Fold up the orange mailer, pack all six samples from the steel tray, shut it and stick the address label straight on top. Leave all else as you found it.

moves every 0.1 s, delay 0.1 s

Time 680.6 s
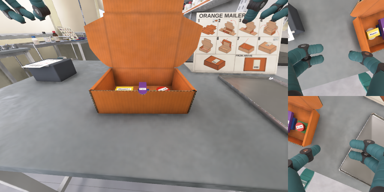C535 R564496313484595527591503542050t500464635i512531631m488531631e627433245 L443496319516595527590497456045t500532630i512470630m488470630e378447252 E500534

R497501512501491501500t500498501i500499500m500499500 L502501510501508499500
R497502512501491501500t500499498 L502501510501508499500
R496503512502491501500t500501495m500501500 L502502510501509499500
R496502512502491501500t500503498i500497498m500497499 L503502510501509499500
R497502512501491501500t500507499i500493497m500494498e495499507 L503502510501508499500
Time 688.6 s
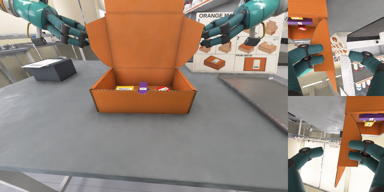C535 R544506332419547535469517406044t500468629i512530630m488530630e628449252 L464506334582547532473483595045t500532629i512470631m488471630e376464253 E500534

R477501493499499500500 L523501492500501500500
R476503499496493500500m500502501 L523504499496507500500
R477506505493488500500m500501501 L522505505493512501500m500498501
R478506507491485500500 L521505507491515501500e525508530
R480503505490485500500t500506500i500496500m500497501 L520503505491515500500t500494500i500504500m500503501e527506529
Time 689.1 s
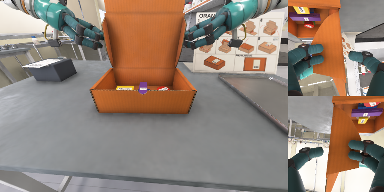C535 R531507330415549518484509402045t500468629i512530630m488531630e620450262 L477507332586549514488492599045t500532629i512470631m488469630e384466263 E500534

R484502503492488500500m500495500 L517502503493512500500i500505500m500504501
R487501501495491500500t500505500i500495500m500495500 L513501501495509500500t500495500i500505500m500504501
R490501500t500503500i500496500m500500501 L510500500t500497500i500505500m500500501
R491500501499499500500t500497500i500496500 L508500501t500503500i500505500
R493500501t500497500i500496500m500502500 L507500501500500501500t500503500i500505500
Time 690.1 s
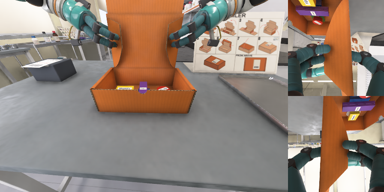C535 R522508331413550502498500400035t500471629i512519631m488528630e611452271 L486508333587550498502500600035t500529630i512483630m488472631e394468271 E500534

Rt500506499m500497499 L503500501
R498500501i500499499 Lt500495499i500503499m500503499
R499500501i500497499m500497500 L501500501i500504499m500503500
R499500501t500503500i500496499 Lt500497500i500505498
Rt500503499i500495498m500497499 L501500501t500496499i500506498m500503499
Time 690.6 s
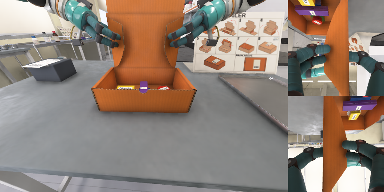C535 R521508332413550502498500400028t500476629i512518630m488525630e610453272 L487508333587550498502500600028t500524628i512483630m488475630e395468272 E500534

R500500501t500504499i500494498m500497499 Lt500496499i500506498m500504499
R500500502t500504499i500494498m500497499 L500500501t500495499i500506498
Rt500505499i500494498m500497500e497497502 L500500501t500495499i500506498m500504499
Rt500505499i500494498m500497500 Lm500502500
Rt500505499i500494498m500496500 Lt500496499i500505499m500502500
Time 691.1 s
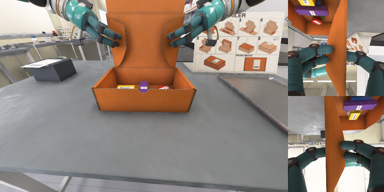C535 R521508333413550502498500400020t500480628i512514630m488520629e610452272 L487508334587550498502500600019t500520628i512487629m488480629e395468273 E500534

Rm500498500 Li500505499m500502500
Ri500495499m500498500 Lt500496500i500505499m500502500
Rt500503499i500495499m500498500 Li500506498m500502500
Rt500503499i500495499m500498500 Lt500496499i500506498m500502500
Rt500504500i500495499m500498500 Lt500496499m500502500
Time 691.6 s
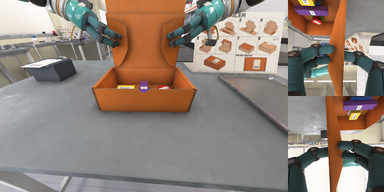C535 R521508333413550502498500400014t500483628i512511630m488517629e610452272 L487508334587550498502500600014t500517628i512490630m488483629e395468272 E500534

Ri500495498m500498500 Li500506498m500502500
Rt500504499i500495498m500498500 Lt500496499m500502500
Ri500494498m500498500 Li500506498m500502500
Rt500503499m500498500 Lt500496499m500502500
Rt500503499i500494498m500498500 Lm500502500
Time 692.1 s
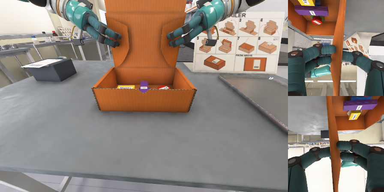C535 R521508333413550502498500400008t500486628i512508630m488514629e610452272 L487508334587550498502500600009t500515628i512492630m488485629e395468273 E500534

Rt500504499m500498500 Lt500496499i500506497m500502500
Ri500495498m500498500 Lm500502500
Rt500504499i500494497m500498500 Lt500496499i500506497
Ri500494497
Rt500501500i500497499m500499500 Lt500499500i500503499
Rt500499500i500500499m500501500 Lt500501500i500500499m500499500
R500500499t500498500i500502500m500503500 L500500499t500502500i500498500m500497500
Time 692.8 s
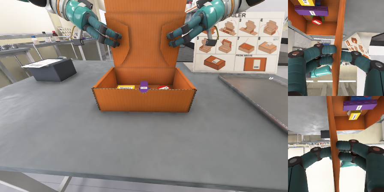C535 R521508333413550502498500400005t500487628i512508631m488511629e610452272 L487508334587550498502500600006t500513628i512493630m488488629e395468273 E500534

Rt500497500i500503500m500505500 Lt500503500i500497500m500496500
R501500498t500496500i500504500m500505500 L499500499t500504500i500496500m500495500
R502501498t500490500i500514500m500510501 L498500499t500510500i500486500m500490501
R503501499t500481501i500520499m500517503 L498500499t500519501i500480500m500484503
R503500499t500481501i500518500m500517503 L497500499t500519501i500481500m500484502
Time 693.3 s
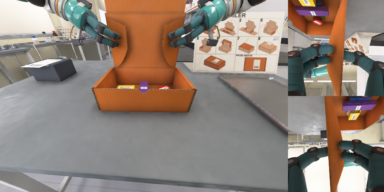C535 R522508332413550502498500400025t500477629i512518631m488521629e610452271 L486508333587550498502500600025t500522629i512483630m488479629e394468272 E500534

R503500499t500489501i500509500m500515502 L496500499t500508501i500490500m500487501
R504500500t500500501m500510501 L496500499t500500501i500497500m500491500
R505500500t500504500 L495500500t500496500
R506500500t500504499m500502500 L494500501t500497499m500497501
R508500500 L493500501m500500501
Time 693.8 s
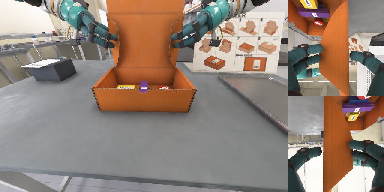C535 R524508332413550502498500400051t500467630i512530631m488539632e612452270 L484508333587550498502500600050t500533630i512469630m488462631e393468271 E500534

R509500500m500498500 L492500500m500502500
R510500500m500496500 L490500500m500504500
R512500500m500495500 L487500500m500505500
R516500500t500500501i500498499m500493499 L484500501
R520500500t500505500i500495499m500490499 L481500501
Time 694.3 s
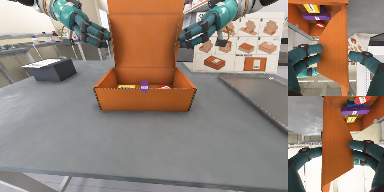C535 R530508331413550502498500400048t500468629i512530631m488536632e615452268 L478508333587550498502500600047t500531629i512469630m488466632e390468269 E500534

R525500499t500509498i500492497m500489497 L475500500m500502499
R530499499t500500499i500501501m500498499 L470499500m500503499
R523486501501500495500t500496500i500505501 L469496495500500505500
R512469504502501487500t500495501 L471491488500500512500
R504457505504502483500e492456494 L474487483500500516500
